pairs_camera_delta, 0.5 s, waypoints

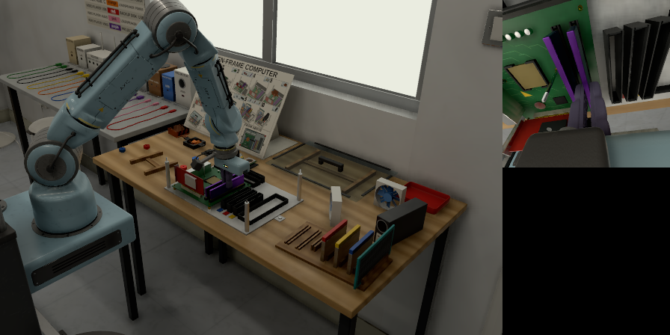R -72 43 1404, 2 89 46, 73 31 -62, 5. Base. Camera 742, 0 -89 -46

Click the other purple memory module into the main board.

position x=+0 y=+8 z=+2 rotation rx=-0.2 ry=-0.4 rz=+0.5 grip=-5 | base forward=+0 left=+1 turn_left=+0.0
